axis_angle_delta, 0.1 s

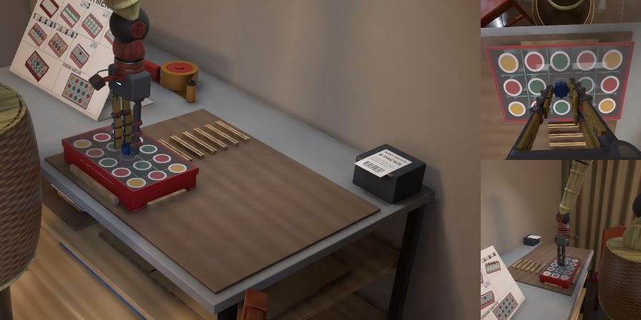R 418 -96 90, -1 1 -100, 13 99 0, 31. Base. Camera -626 -1236 913, 69 54 -49, 65 -76 7

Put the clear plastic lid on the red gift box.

position: 0.0 0.0 -0.1; rotation: -0.07 0.92 0.39 0.1; gripper: 5.0
base: 0.0 0.0 0.0
